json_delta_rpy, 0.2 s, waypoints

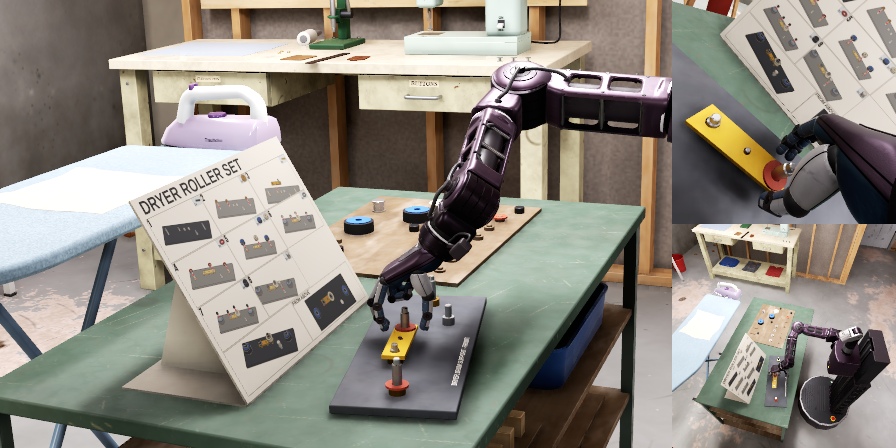R 506 77 41, 0 0 -100, 99 10 0, 43, tips 12 11 105, 20 66 105, 6 67 105, -8 34 53, -18 33 48. Base. Camera 116 1524 609, 31 -91 -27, -95 -30 -5

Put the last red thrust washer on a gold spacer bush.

{"arm": {"position": {"x": 3.0, "y": -9.5, "z": 30.0}, "grip": 0.51, "thumb": {"thumb_x": 0.1, "thumb_y": 1.8, "thumb_z": 0.0}, "index": {"index_x": 0.0, "index_y": 1.0, "index_z": 0.0}, "middle": {"middle_x": 0.0, "middle_y": -1.0, "middle_z": 0.0}, "ring": {"ring_x": 0.0, "ring_y": 0.1, "ring_z": 0.3}, "little": {"little_x": 0.0, "little_y": -0.2, "little_z": 2.4}}}
